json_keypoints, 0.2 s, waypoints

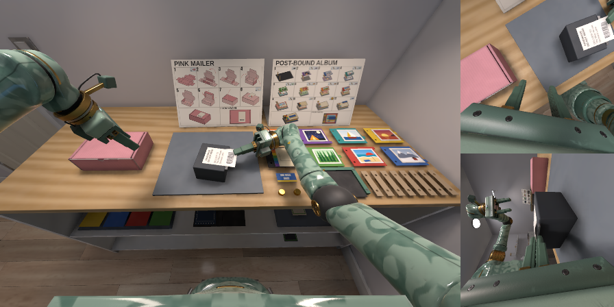R 523 -25 937, -32 94 -12, 26 -3 -96, 0. L 465 287 1049, 26 -20 -94, -68 -73 -3, 44. Base. Head 0 49. Camera 151 0 1353, 66 0 -75, 0 -100 0
{"right": {"points": [561.5, -137.5, 950.6, 520.2, -24.5, 946.4, 525.4, -25.1, 927.1]}, "left": {"points": [433.6, 311.0, 1162.6, 443.4, 263.5, 1048.2, 487.0, 310.3, 1050.4]}, "base": [0.0, 0.0, 0.000], "head": [-0.002, 0.849]}

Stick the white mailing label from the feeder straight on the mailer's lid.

{"right": {"points": [561.8, -137.3, 962.4, 520.7, -24.3, 956.9, 526.0, -25.0, 937.6]}, "left": {"points": [434.2, 310.8, 1162.6, 444.0, 263.3, 1048.2, 487.5, 310.2, 1050.4]}}
